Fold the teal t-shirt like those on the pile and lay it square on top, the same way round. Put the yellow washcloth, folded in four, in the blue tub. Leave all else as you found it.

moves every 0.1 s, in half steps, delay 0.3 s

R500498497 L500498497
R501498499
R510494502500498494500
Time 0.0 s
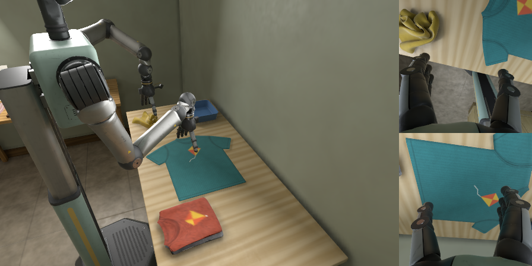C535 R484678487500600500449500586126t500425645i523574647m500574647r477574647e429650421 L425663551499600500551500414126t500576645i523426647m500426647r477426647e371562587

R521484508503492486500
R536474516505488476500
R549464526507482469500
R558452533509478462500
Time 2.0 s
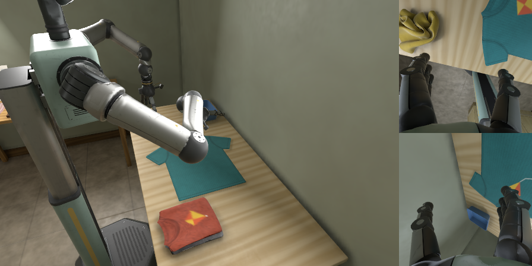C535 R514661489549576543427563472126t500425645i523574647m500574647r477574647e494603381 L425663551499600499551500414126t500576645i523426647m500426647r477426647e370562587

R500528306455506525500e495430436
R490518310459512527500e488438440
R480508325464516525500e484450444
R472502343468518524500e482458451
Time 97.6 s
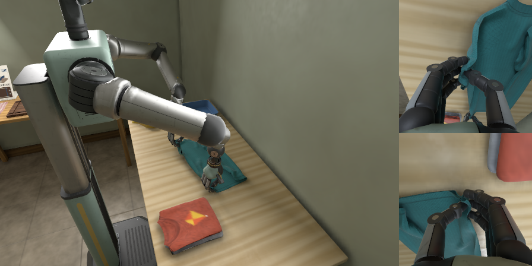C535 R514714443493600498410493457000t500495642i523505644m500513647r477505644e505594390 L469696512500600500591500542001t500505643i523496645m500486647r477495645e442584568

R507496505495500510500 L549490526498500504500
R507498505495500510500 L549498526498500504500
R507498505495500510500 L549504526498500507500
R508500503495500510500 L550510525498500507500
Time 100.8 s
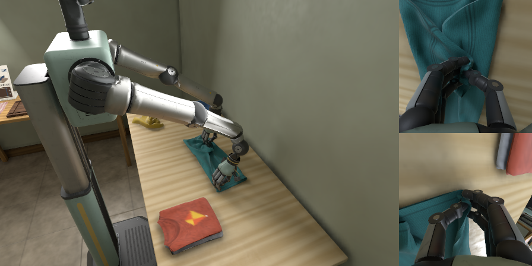C535 R523716447460591485418458461000t500496643i523503644m500513648r477503644e492606432 L513714533484599494589517542000t500505643i523497644m500486647r477497644e459603523

L482486498e498492521
L476480498501500499500e492476562
L473476498502500496500e485470590
L470480497502500496500e476480580
L468490492500500494500
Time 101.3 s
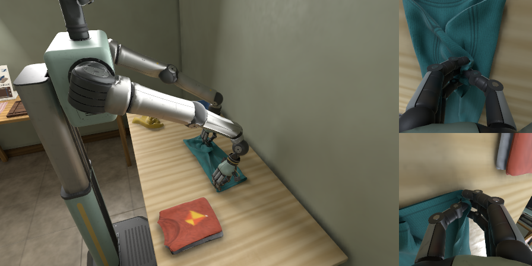C535 R523716447460591485418458461000t500496643i523503644m500513648r477503644e491606432 L511713533485599495589516542000t500505643i523497644m500486647r477497644e459600530

L468496489500500494500
L468498489502500493500
L472502490
L479504495500500497500
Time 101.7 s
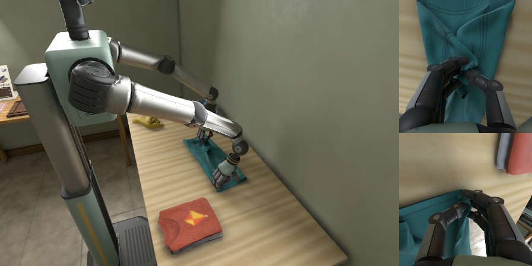C535 R523716448460591485418458461000t500496643i523503644m500513648r477503644e491606432 L505710532489599496590512542000t500505643i523497644m500486647r477497644e453597548

L486508497
L490510498
L494506497
hold
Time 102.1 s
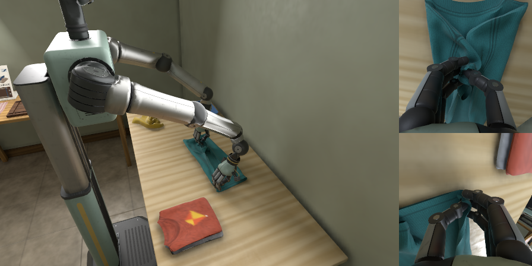C535 R523716447460591485418458461000t500496643i523503644m500513648r477503644e491606432 L501711531492600497590509543000t500505643i523497644m500486647r477497644e449597553

hold
hold
L488468490503500494500
L478440479505500490500
L470434476
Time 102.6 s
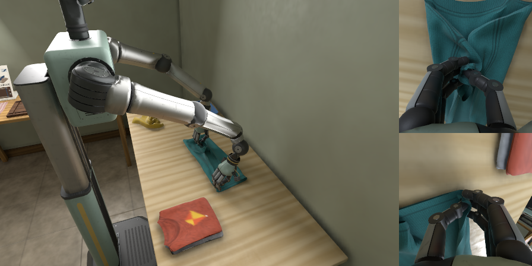C535 R523716447460591485418458461000t500496643i523503644m500513648r477503644e491606432 L500712531492600496590509542000t500505643i523497644m500486647r477497644e449598553

L463446472
L455456466500500500500
L445462458500500497500
L435470456503500494500
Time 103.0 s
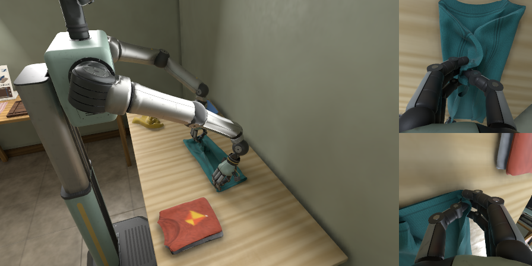C535 R523716447460591485418458461000t500496643i523503644m500513648r477503644e491606432 L496702527496600499590504542000t500505643i523497644m500486647r477497644e444592562

L428480455503500494500
L427496453
L430510456e493514501
L432524459e496520496
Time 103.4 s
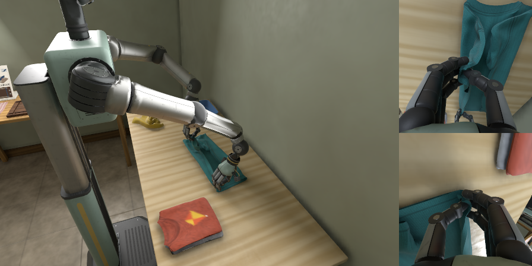C535 R523716447460591485418458461000t500496643i523503644m500513648r477503644e491606432 L484694519499600500591500542000t500505643i523497644m500486647r477497644e439590568

L438532462
L442538467
L447542470
L451550477
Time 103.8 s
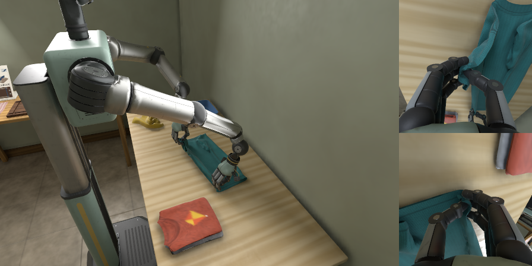C535 R523716447460591485418458461000t500496643i523503644m500513648r477503644e491606432 L469698510500600501591500542000t500505643i523497644m500486647r477497644e437595568

L460550483
L475532491
L490510495
hold
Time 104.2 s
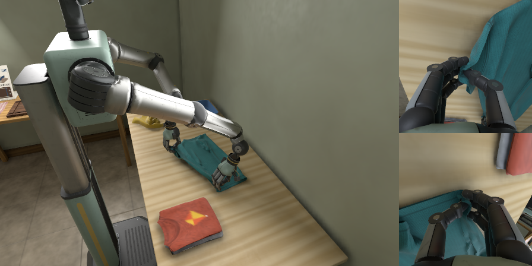C535 R523716447461591485418458461000t500496643i523503644m500513648r477503644e491606432 L458708505500600501591500542000t500505643i523497644m500486647r477497644e435603565

hold
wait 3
L507492505
L517484512
L521482516
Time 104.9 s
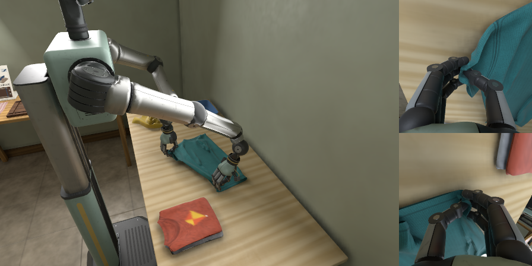C535 R523716447461591485418458461000t500496643i523503644m500513648r477503644e491606432 L456711504500600500591500542000t500505643i523497644m500486647r477497644e435604565

L522482518
L525482518
L528482518
L530480518
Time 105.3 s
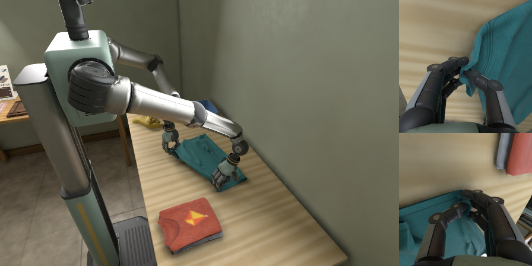C535 R523716447460591485418458461000t500496643i523503644m500513648r477503644e491606432 L460708507500600500591500542000t500505643i523497644m500486647r477497644e435601567

L533478521
L536478524
L539480524e508478503
L542484524e511478500
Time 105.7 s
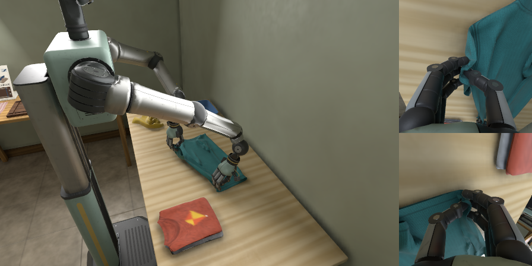C535 R523716447461591485418458461000t500496643i523503644m500513648r477503644e491606432 L466704511500600500591500542000t500504643i523497644m500486647r477497644e435597568

L542488524
L540494523499500501500
L540498523
L540500526498500504500
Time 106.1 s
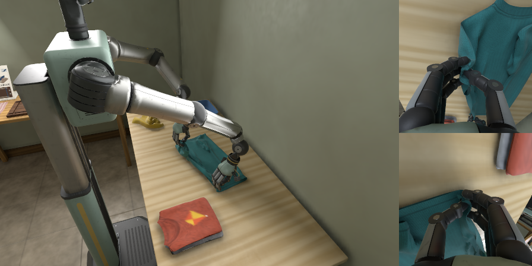C535 R523716447461591485418458461000t500496643i523503644m500513648r477503644e491606432 L475700516500600500591500542000t500504643i523497644m500486647r477497644e437593568

L540502526498500507500
L539504524498500507500
L536504521497500506500
L533506518498500504500
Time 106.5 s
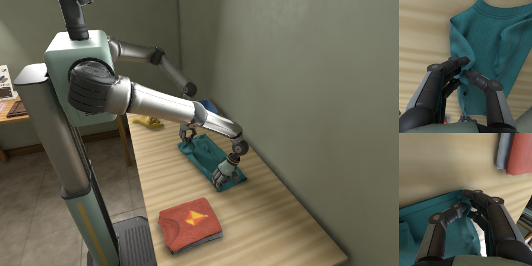C535 R523716447461591485418458461000t500496643i523503644m500513648r477503644e491606432 L484700522497600499590503542000t500504643i523497644m500486647r477497644e440592566

L530510518500500506500
L529516517498500507500
L528520515498500507500
L524522514498500504500
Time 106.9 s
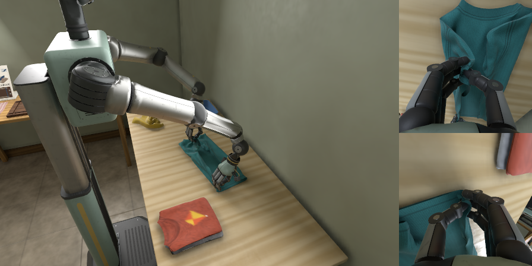C535 R523716447461591485418458461000t500496643i523503644m500513648r477503644e491606432 L492702527492600497590508542000t500504643i523497644m500486647r477497644e445593561

L519520512500500503500
L515518510
L514516509
L511516506
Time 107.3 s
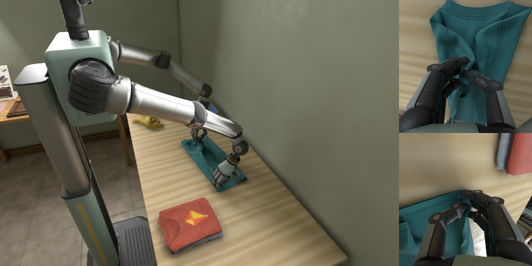C535 R523716447460591485418458461000t500496643i523503644m500513648r477503644e491606432 L498707530487599495590514542000t500504643i523497644m500486647r477497644e449595554

L510516505
L507516505
L504512504
L501506501
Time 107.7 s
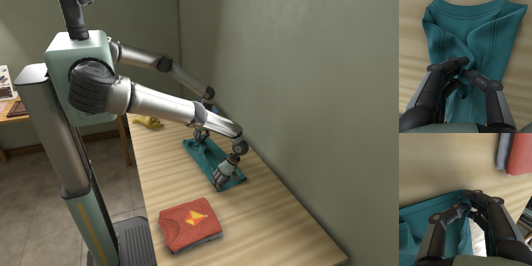C535 R523716447461591485418458461000t500496643i523503644m500513648r477503644e491606432 L502711532487599495590514542000t500504643i523497644m500486647r477497644e452598549

hold
hold
hold
hold
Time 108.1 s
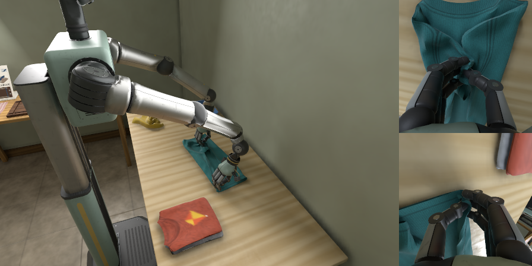C535 R523716447460591485418458461000t500496643i523503644m500513648r477503644e491606432 L503713533487599495590514542000t500504643i523497644m500486647r477497644e452599546

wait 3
R499498499503500494500t500507497i500500501r500499500 L499498501500500497500t500494497i500499501m500510497r500499501
R500498497505500490500t500502499i500503502m500492497r500502501 L501498501502500496500t500499500i500497502m500507498r500497502
R499498493503500489500t500493501i500508502m500498498r500508502 L501498501502500496500t500507502i500492503m500502499r500492503
R499494496505500487500t500494502i500505502m500496499r500506502 L503496500503500494500t500507502i500494502m500503499r500494502
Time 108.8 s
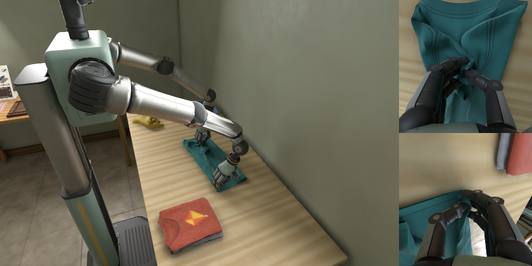C535 R523717448462591486418459460000t500496643i523503644m500513648r477503644e492606431 L503714533488599495590513542000t500504643i523497644m500486647r477497644e452599547

R500492500505500487500t500490502i500507502m500499499r500508502 L504496502502500493500t500511502i500492501m500500499r500492501
R503492503505500487500t500494501i500502501m500499500r500503501 L506496500502500493500t500507501i500497500m500502499r500498500
R500496503505500487500t500493500i500505500m500503500r500505500 L503498503503500494500t500506500i500496500m500498499r500496500
R501494501505500487500t500499500i500501500m500501500r500501500 L503498503503500494500t500501500i500498500m500499500r500498500
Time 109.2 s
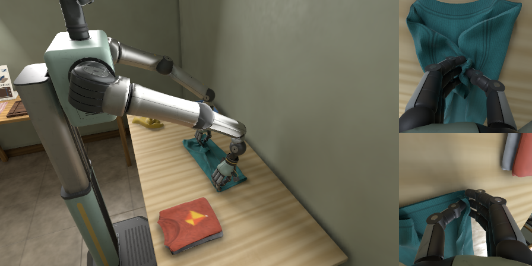C535 R524716448470595489414468459003t500490645i523510646m500511647r477510647e499601419 L504713534492600497590509542005t500511645i523490646m500488647r477490646e451599549

R501496501505500487500t500497500i500504500m500504500r500504500 L503498503502500493500t500504500i500495500m500495500r500495500
R503496503505500487500t500499500i500502500m500502500r500501500 L504496502502500493500t500501500i500497500m500497500r500497500
R503496503505500487500t500495500i500505500m500505500r500505500 L503496503502500496500t500505500i500495500m500495500r500495500
R503496500506500489500t500493500i500507500m500507500r500507500 L501498501502500496500t500507500i500493500m500493500r500493500
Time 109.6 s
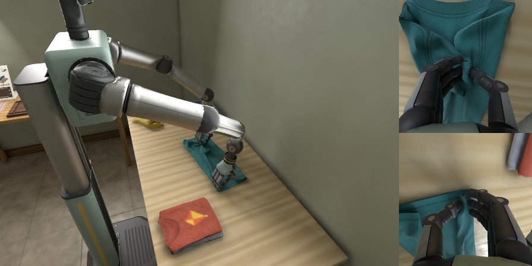C535 R525716448479597492412478458010t500485645i523513647m500513647r477513647e502599410 L506713534496600499590504542012t500516645i523486646m500486646r477486646e450598551

R500498500505500493500 L501498501502500496500
hold
hold
hold
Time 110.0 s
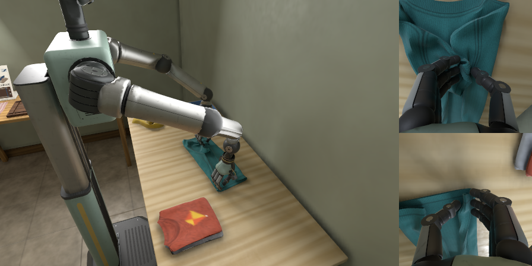C535 R526716449487599495411486457022t500479645i523519647m500519647r477519647e504598404 L507713535499600500591501543024t500522645i523479646m500480646r477479646e449598553

Rt500499500
L496498498
R496498498
R496498501
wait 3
